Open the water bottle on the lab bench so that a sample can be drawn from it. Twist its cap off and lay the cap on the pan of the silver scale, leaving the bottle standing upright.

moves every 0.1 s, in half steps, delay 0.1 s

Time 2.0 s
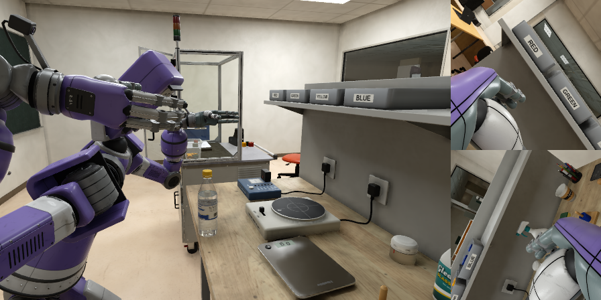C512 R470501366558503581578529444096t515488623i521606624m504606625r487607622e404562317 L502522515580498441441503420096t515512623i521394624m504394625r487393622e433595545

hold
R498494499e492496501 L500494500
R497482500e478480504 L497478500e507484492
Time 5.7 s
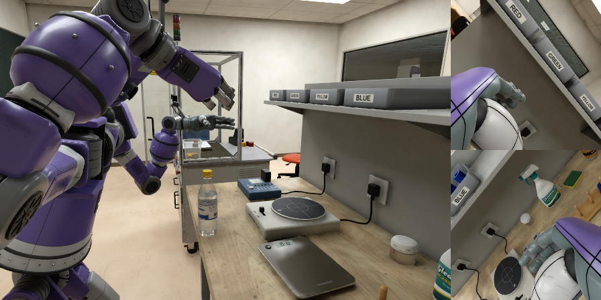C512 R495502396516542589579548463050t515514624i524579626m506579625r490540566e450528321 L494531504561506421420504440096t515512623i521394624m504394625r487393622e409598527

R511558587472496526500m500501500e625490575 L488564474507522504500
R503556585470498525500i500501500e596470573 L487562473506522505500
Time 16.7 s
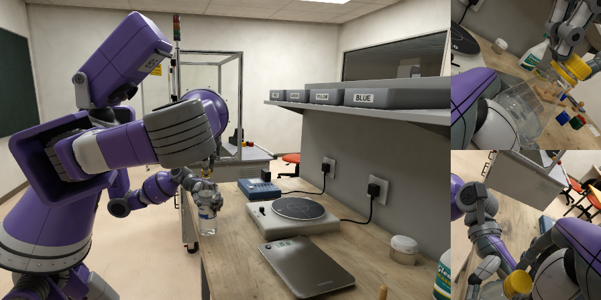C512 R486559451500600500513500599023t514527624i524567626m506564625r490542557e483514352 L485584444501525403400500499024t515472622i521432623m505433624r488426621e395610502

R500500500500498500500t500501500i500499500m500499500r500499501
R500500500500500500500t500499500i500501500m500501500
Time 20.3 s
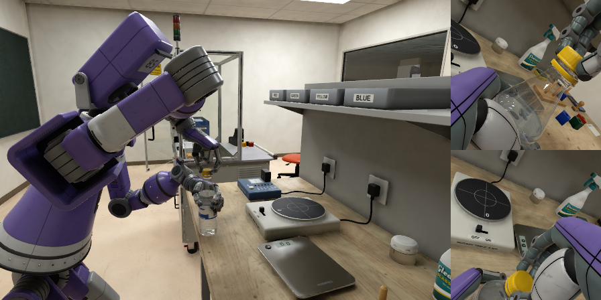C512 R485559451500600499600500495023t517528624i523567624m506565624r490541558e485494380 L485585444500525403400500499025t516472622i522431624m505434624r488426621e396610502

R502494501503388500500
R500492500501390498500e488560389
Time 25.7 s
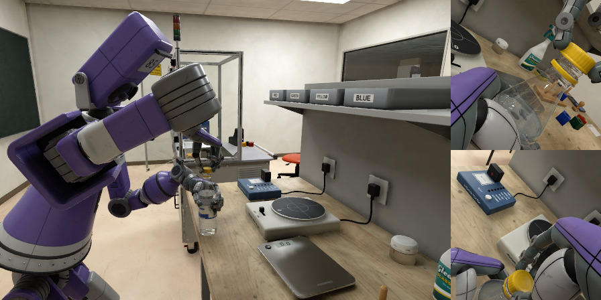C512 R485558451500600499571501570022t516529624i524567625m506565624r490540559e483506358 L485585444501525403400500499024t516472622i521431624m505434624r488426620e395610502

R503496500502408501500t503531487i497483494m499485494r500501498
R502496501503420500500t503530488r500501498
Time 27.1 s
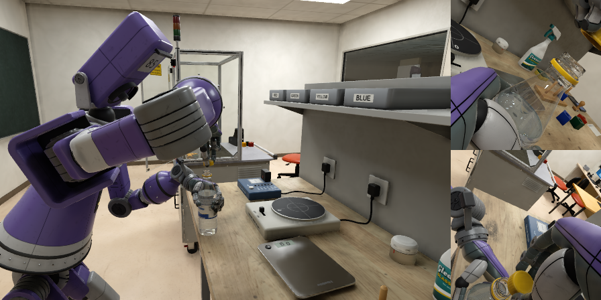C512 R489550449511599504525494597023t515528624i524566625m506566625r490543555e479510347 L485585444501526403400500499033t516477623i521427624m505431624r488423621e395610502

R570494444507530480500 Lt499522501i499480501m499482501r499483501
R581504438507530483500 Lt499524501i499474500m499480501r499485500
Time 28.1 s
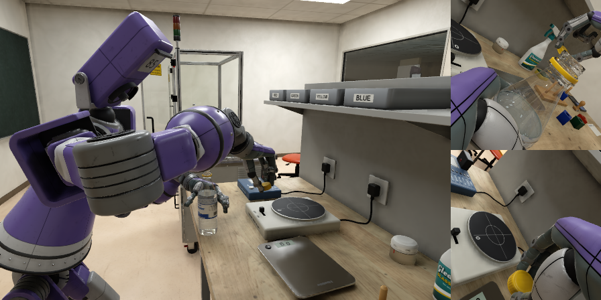C512 R531563417530595501566478572023t516528624i523567625m507565624r490543556e467525331 L485585444501526403400500499096t515512623i521396625m504394625r487393622e395610502

R565578453503528508500t503530488 Li500498499
R558584458505528512500t503529489i498484495m500486494e515520510
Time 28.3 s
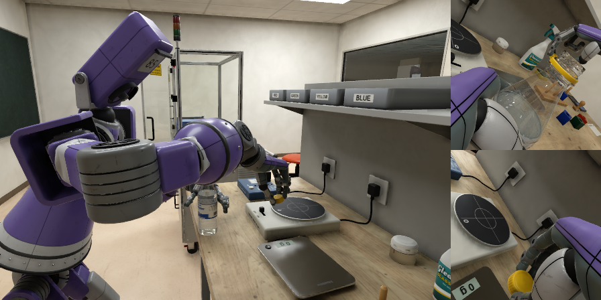C512 R538570411527596500573480565023t516528624i524567625m506565625r490543556e468528332 L485585444501526403400500499096t515512623i521396625m504394625r487393622e395610502

R551590463505528515500e523516520
R543594472504528517500t502528489i497485495m499487494 Li500496499
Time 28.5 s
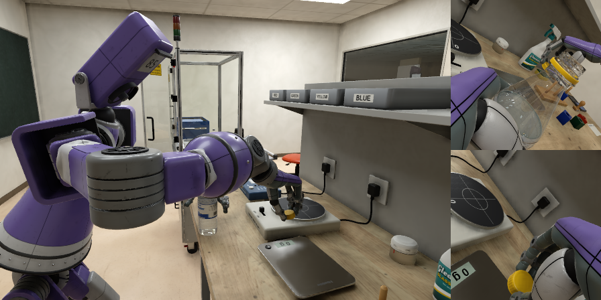C512 R544580407522598499581483556023t516528624i524566625m506565625r490543556e470530333 L485585444501526403400500499096t515512623i521397625m504394625r487393622e395610502

R535594478504528520500t502527490
R520586486504524522500t502526490 Li500495498
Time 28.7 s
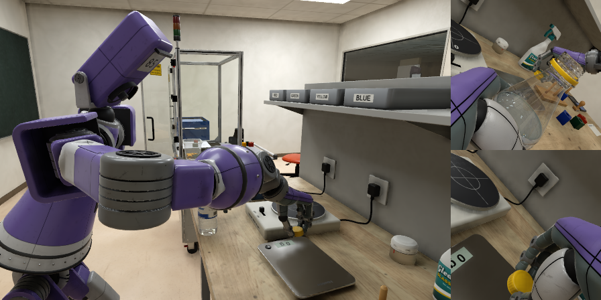C512 R548590404515599498587488547023t515528624i524566625m506565625r490543556e473532336 L485585444501526403400500499096t515512623i521395624m504394625r487393622e395609502

R512570492504520520500t502527490m500488495 Li500498499
R507546498502516513500 Li500501500
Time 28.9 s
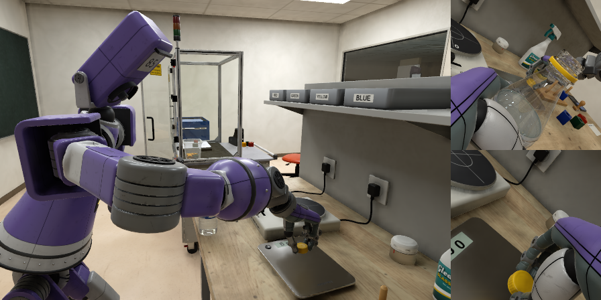C512 R549599402506600499592495540023t516528624i523567625m505565624r490543556e476534339 L485585444501526403400499499096t515512623i521393623m504394625r487393622e395609502

R504534498502512510500t501521493i499488496m501491496r500500499 Li500502501
R503522500t501519494i499489497m501492497
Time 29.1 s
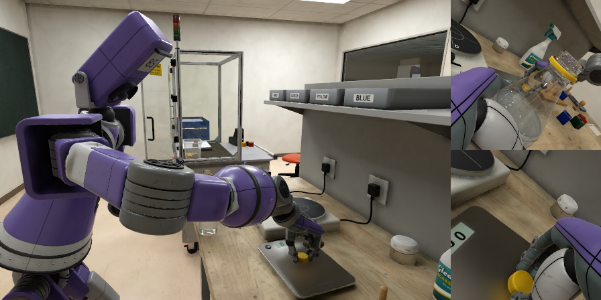C512 R550603402502600500594498534023t515528624i523567625m505565624r490543556e477536340 L485585444501526403400500499096t515512623i521393623m504394625r487393622e395609502

R500514500
R500504500500500500500t501520494m500491497
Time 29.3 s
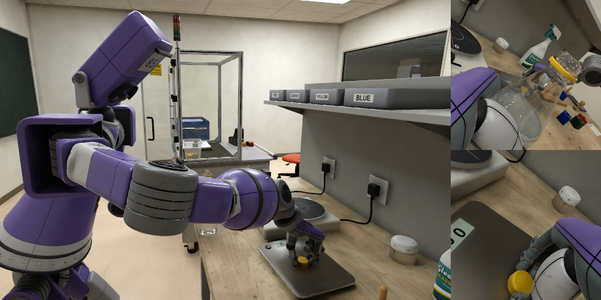C512 R550605402500600500594500533023t515528624i524566625m506565624r490543555e477536341 L485585444501526403400500499096t515512623i521394624m504394625r487393622e395609502

Rt502525492i498487496m499488496
Rt503530488i497483494m499485494r500500501
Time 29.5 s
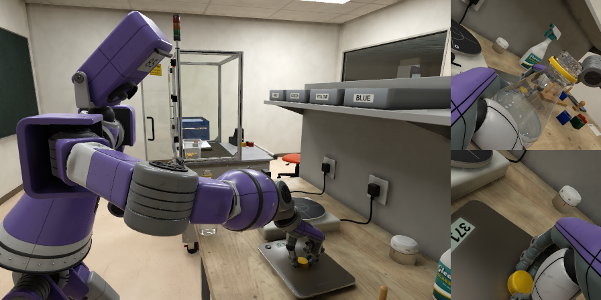C512 R550605402500600500594500533023t515528624i524567625m506566625r490543555e477536341 L485585444501526403400500499096t515512623i521394624m504394625r487393622e395609502

Rt504534486i497482494m499484493
R500500500
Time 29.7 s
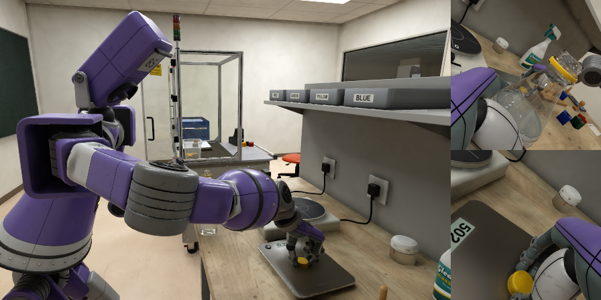C512 R550605402500600500594500533023t515528624i524566625m505565625r490543556e478536341 L485585444501526403400500499096t515512623i521394624m504394625r487393622e395609502

Rt503534486
hold
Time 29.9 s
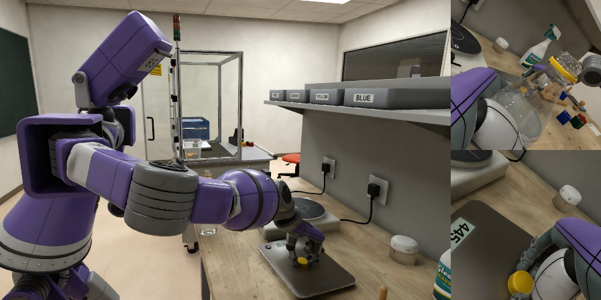C512 R550605402500600500594500533022t515528624i523566625m505565625r490543556e477536341 L485585444501526403400499499096t515512623i521394624m504394625r487393622e395609502

hold
R500502500t503530488i498483495m500486494 L500496516
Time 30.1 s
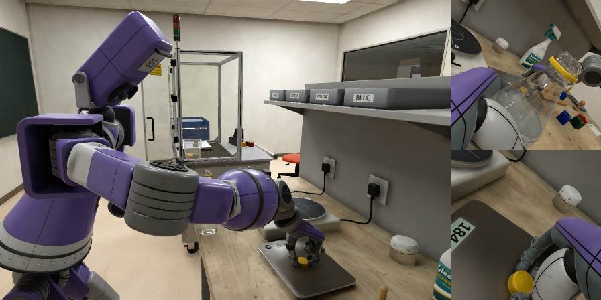C512 R550605402500600500594500533022t515528624i523566625m505565625r490543556e477536341 L485585444501526403400500499096t515512623i521394624m504394625r487393622e395609502

Rt501514496i499492498m500493498 L499490531
Rt500499500i500501500m501500500 L499486544
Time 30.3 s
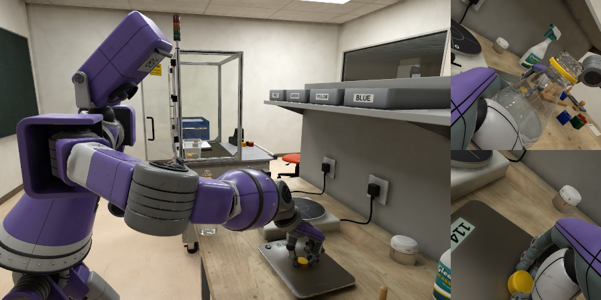C512 R550605402500600500594500533022t515528624i524566625m505565625r490543556e477536341 L485584447501526403400500499096t515512623i521394624m504394625r487393622e395609505

R500500500t500499500m500501500 L499484550
R500494500t500499500i500502500m500502500 L501482559
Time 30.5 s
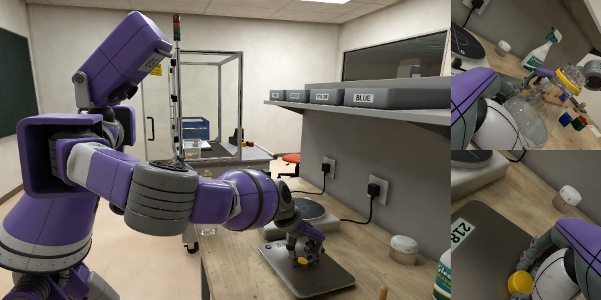C512 R550605402500600500594500533025t515527624i524568625m505566625r490543556e477536341 L485583451501526403400500499096t515512623i521394624m504394625r487393622e395608508

R500484500t500499500i500502500m500502500 L500476567
R500458500t500497500i500504500m500503500 L500472569
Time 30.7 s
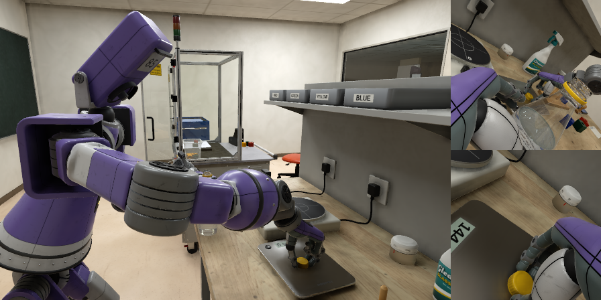C512 R550605402500600500594500533028t515526624i524569625m505567625r490543556e477536341 L485581458501526403400500499096t515512623i521394624m504394625r487393622e395606513

R500434500500500494500t500489500i500510500m501510500r500498504 L499472565
R502412501502500486500t500485500i500514500m501514500r500499505 L500472558
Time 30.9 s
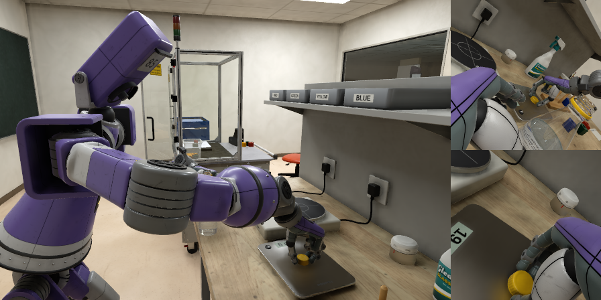C512 R550599402501600500594499533031t515524624i524571625m505569625r490543556e476533339 L485578465501526403400500499096t515512623i521394624m504394625r487393622e396604518

R503404500503500479500t500483500i500517500m501518500r500499505 L499474550e507488525
R503408500502500473500t500485500i500515500m501516500r500499505 L500476543
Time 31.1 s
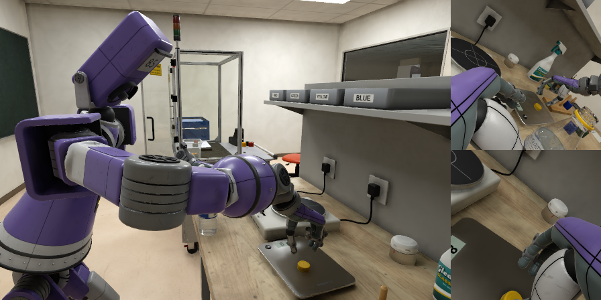C512 R551589402507600501594493533051t515514624i524581625m506579625r490542560e474531337 L485575471501526403400500499096t515512623i521394624m504394625r487393622e397603521

R503426500502500470500i500509500r500499505 L499480531
R504448501501500472500i500503500r500499504 L500488518
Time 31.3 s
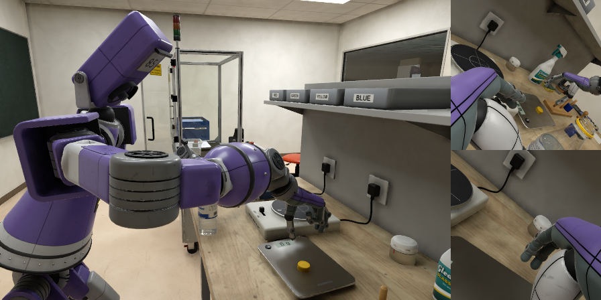C512 R551580402518598502593483533070t515505624i524591625m506589625r490541563e471530334 L485572476501526403400500499096t515512623i521394624m504394625r487393622e397601523

R504466501501500477500
R502482501
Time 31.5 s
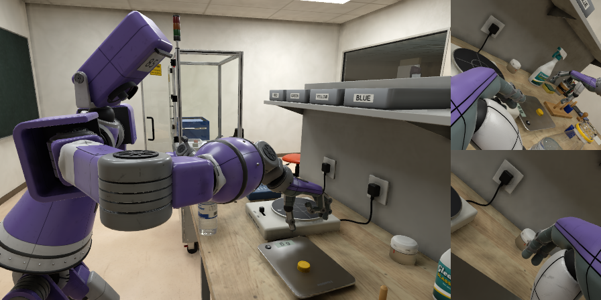C512 R552575402528596502591473533075t515502624i524592625m506592625r490541565e470530333 L485571477501526403400500499096t515512623i521394624m504394625r487393622e397601524

hold
R501500498
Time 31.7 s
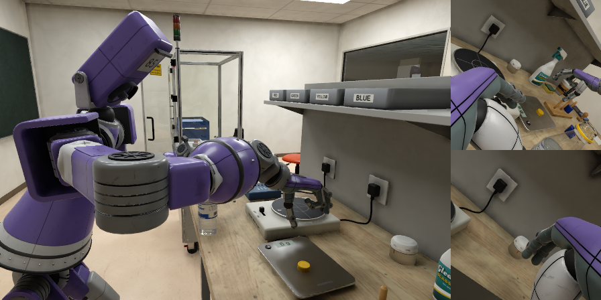C512 R552573402531595503590470533075t515502624i524592625m506592625r490541566e470530333 L485571477501526403400500499096t515512623i521394624m504394625r487393622e397601524

hold
hold
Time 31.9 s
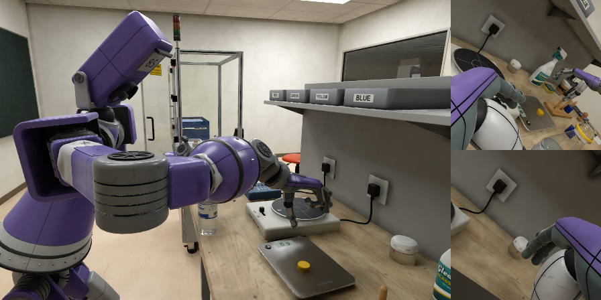C512 R552573402531595502590470533075t515502624i524592625m506592625r490541566e470530333 L485571477501526403400500499096t515512623i521394624m504394625r487393622e397601524

hold
hold
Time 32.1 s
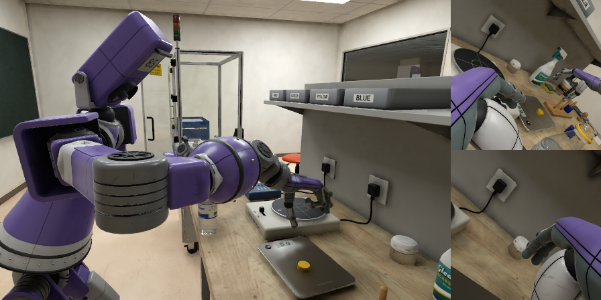C512 R552573402530595502590470533075t515502624i524592625m506592625r490541566e470530333 L485571477501526403400500499096t515512623i521394624m504394625r487393622e397601524

hold
hold
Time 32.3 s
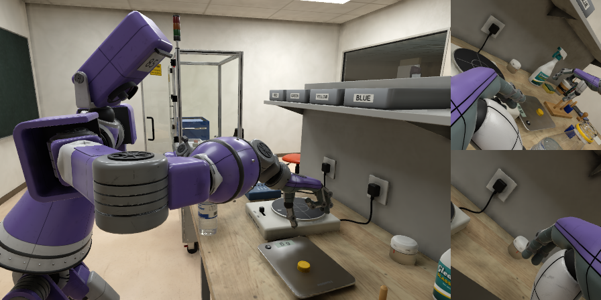C512 R552573402530595502590470533075t515502624i524592625m506592625r490541566e470530333 L485571477501526403400500499096t515512623i521394624m504394625r487393622e397601524

hold
hold
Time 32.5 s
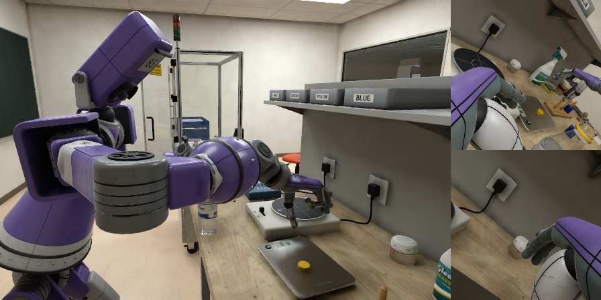C512 R552573402530595502590470533075t515502624i524592625m506592625r490541566e470530333 L485571477501526403400500499096t515512623i521394624m504394625r487393622e397601524

done
